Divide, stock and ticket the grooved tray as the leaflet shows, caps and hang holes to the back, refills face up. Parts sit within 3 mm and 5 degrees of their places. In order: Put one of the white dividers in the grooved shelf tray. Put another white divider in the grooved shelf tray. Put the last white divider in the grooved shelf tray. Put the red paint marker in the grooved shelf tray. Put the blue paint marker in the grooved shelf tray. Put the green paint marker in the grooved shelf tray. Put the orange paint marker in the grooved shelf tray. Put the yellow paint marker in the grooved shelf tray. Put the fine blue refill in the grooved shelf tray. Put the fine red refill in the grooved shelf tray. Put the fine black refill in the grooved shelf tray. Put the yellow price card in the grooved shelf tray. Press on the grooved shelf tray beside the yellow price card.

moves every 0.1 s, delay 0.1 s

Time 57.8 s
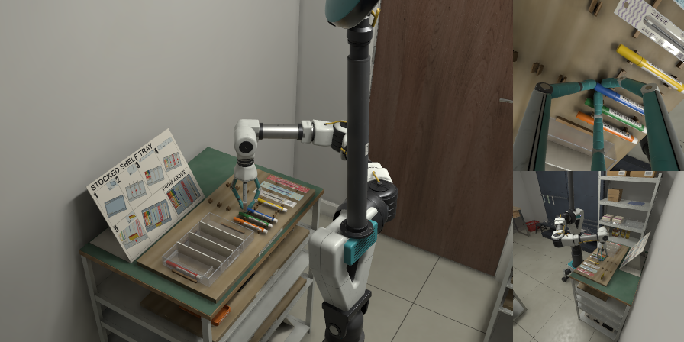C536 R490862695500600500584500446011t500489699i511506700m489506699e578795710

R499482497m509496497
R494472491
R486465482501500502500
R473467467503500504500
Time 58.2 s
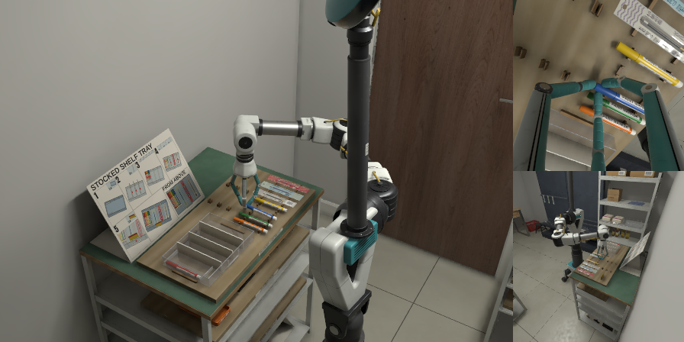C536 R488854693499600501584501446011t500489699i511506699m489506699e575792709

R461472454504500506500
R453479444505500507500
R449482441505500507500
R449485440505500508500
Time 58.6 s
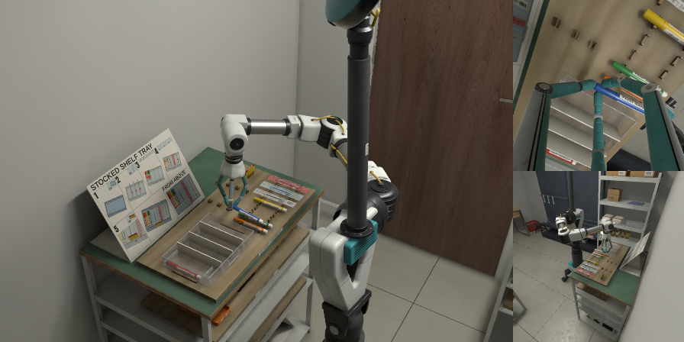C536 R473846676491599506584510447011t500489699i511506699m489506699e560788706

R449485439505500508500
R449485440505500509500e448486474
R450485439505500509500
R450485440505500509500
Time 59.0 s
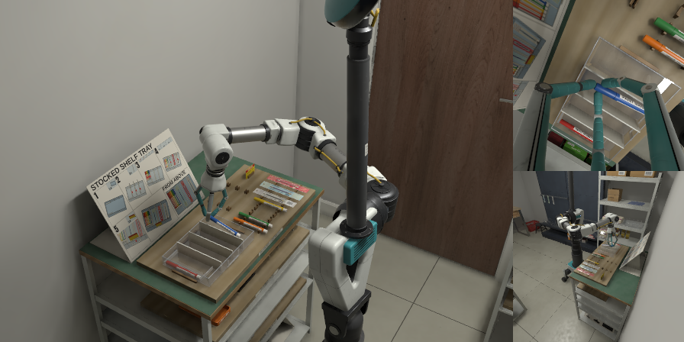C536 R454841656482598512582522447011t500489699i511506699m489506699e540784696

R452486442505500508500i491497497m510497497
R458490450504500507500
R467495461503500506500
R480501476502500504500
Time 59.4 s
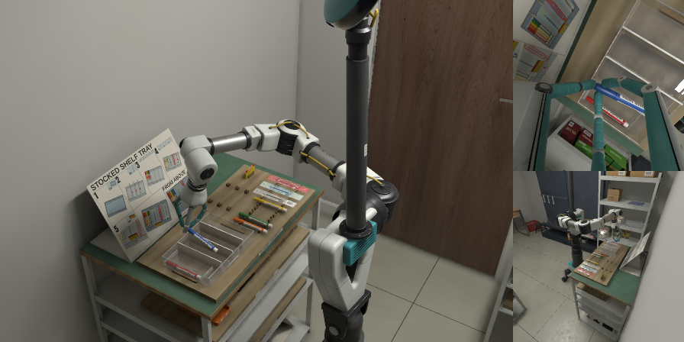C536 R439838639474595517580531449011t500489699i511506699m489506699e524780684

R491505488
hold
hold
hold
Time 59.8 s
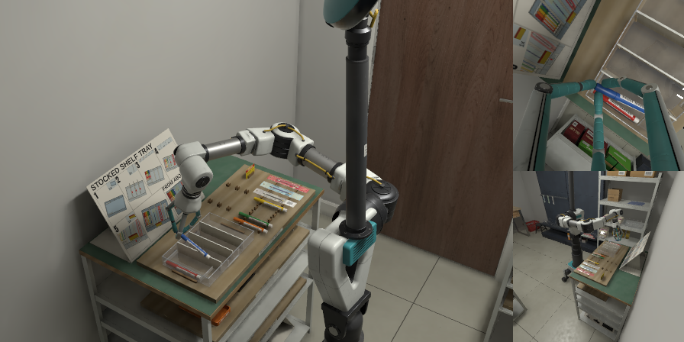C536 R436839636473594518580533449011t500489699i511506699m489506699e522780682

hold
R500507499
R500514499
R500520500499500499500i490497497m511496496
R500520501
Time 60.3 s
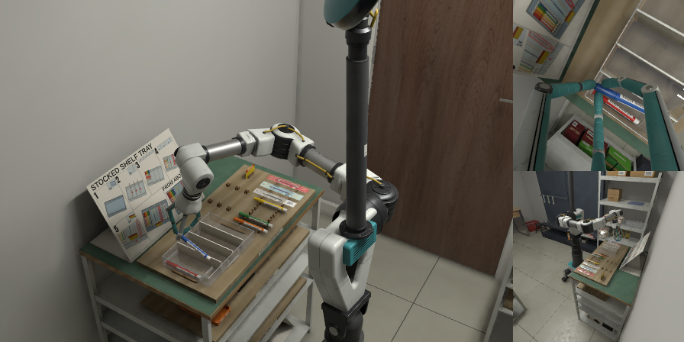C536 R436843636473595518580532449011t500489699i511506700m489506699e522782682

R501518501
R502516501
R501513500
R501510499
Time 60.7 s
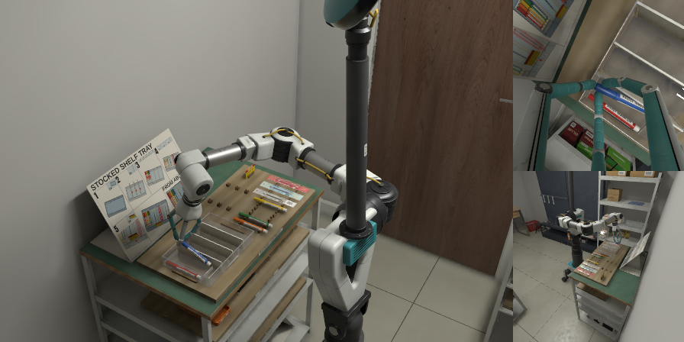C536 R436849637473595517580532449011t500489699i511506700m489507699e523786683

R500506499
hold
hold
hold
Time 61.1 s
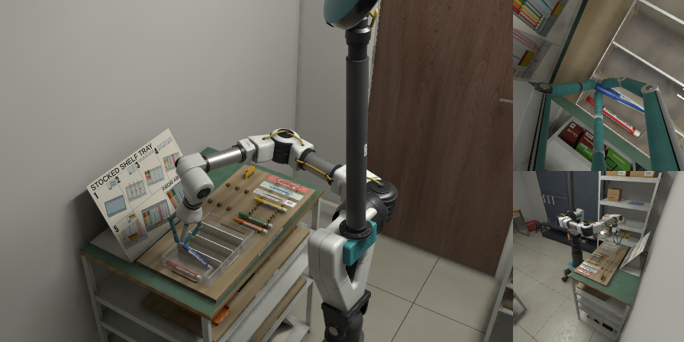C536 R436851637473595517580532449011t500489699i511506700m489507699e523787683

Rt500502499i492498497m508497497
Rt500501500i497499499m503499499
Rt500499500i501500500m499500500
Rt500499500i501501500m499501500
Rt500498500i501501500m499501500
Rt500497500i502501500m498501500
Ri502501500m498501500
Rt500498500i502501500
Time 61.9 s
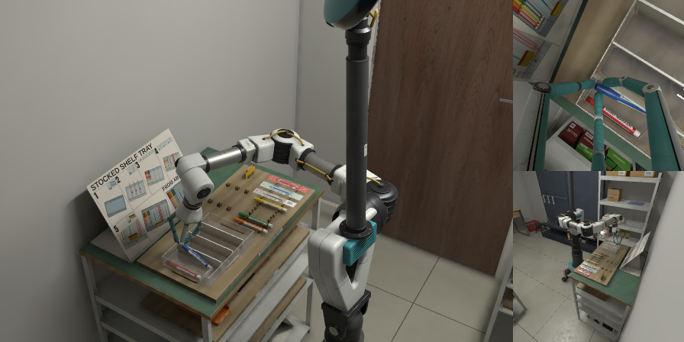C536 R436851637473595517580532449018t500486699i514508700m486508700e523787683

Rt500498501
hold
hold
R502493500t500499500
R506488504500500499500
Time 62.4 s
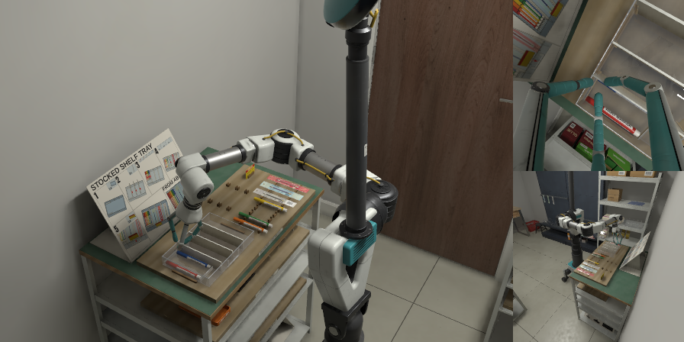C536 R436851637473595517580532449021t500483700i515509700m485509700e523787683

R517488516499500497500
R529492530497500495500
R540497544496500493500
R548500552495500492500
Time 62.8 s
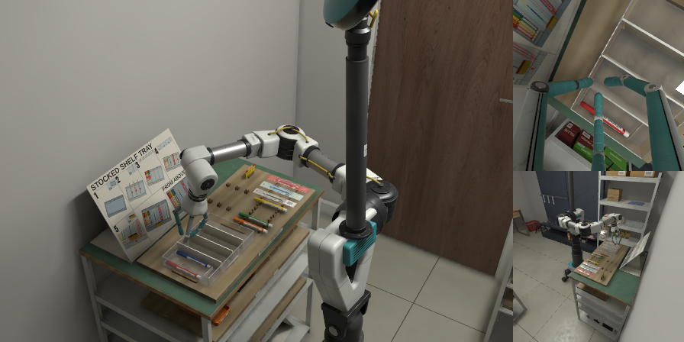C536 R445848646478596514581527448022t500483700i515509700m485509700e531786690

R552502555495500491500
R553502556494500491500
R553502556494500491500
R552502556495500491500
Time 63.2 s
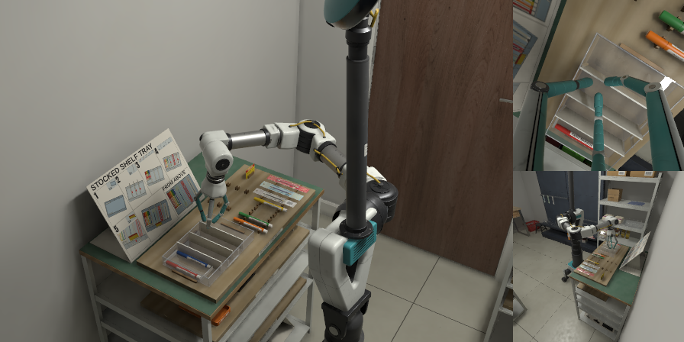C536 R466849668489599507583513447022t500483700i515509700m485509700e550789702

R552502555495499491500
R550504553495499491500
R540509542496500493500
R528515529498500495500
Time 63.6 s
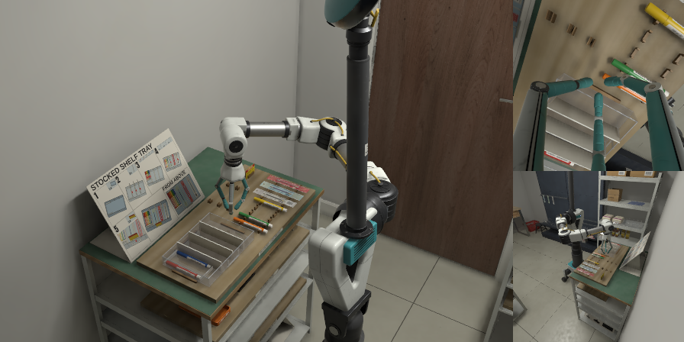C536 R481851684497600501585503447022t500483700i515509700m485509700e568791708

R515517515499500497500
R506515506
R502508501500500499500
R500503499
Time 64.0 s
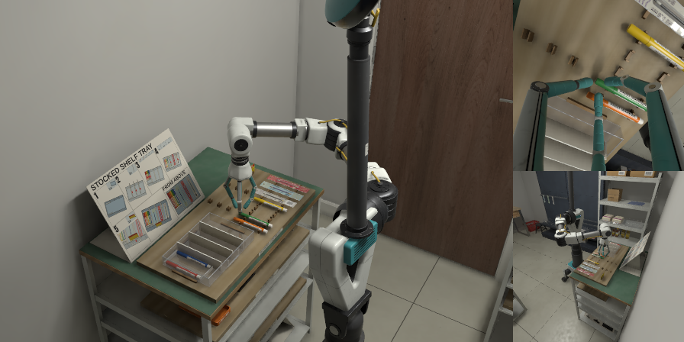C536 R485856688499600500585500447022t500483700i515509700m485509700e572793709

hold
hold
hold
R500505498
R501510498
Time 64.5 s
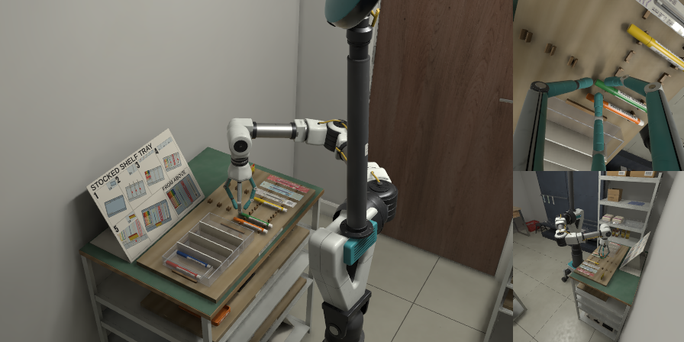C536 R485858688500600500585500447022t500483700i515509700m485509700e571794709

R501514498
R500513498
R500508498
hold
